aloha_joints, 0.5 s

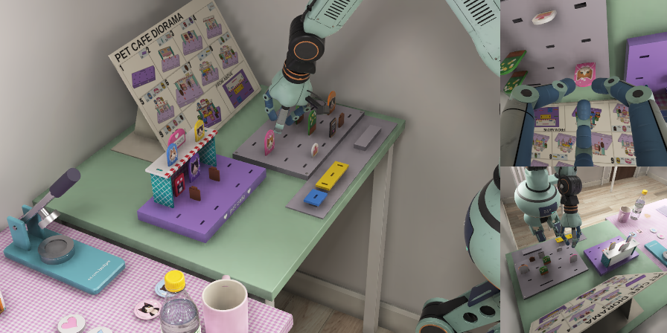R joints 8 23 114 -27 16 -22, 492 -113 101, 30 -19 -93, 76 64 11, 24, tips 0 -20 146, 17 10 146, -17 10 146. Torso joints 240. Base. Camera 16 1254 981, 31 -76 -57, -93 -35 -4
[0.148, 0.406, 1.991, -0.465, 0.277, -0.388, 0.17, 0.000, -0.020, 0.146, 0.017, 0.010, 0.146, -0.017, 0.010, 0.146, 0.240, 0.000, 0.000, 0.000]

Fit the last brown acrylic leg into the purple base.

[0.321, 0.427, 1.921, -0.104, 0.439, -0.552, 0.17, 0.000, -0.021, 0.146, 0.017, 0.010, 0.147, -0.017, 0.010, 0.146, 0.240, 0.000, 0.000, 0.000]
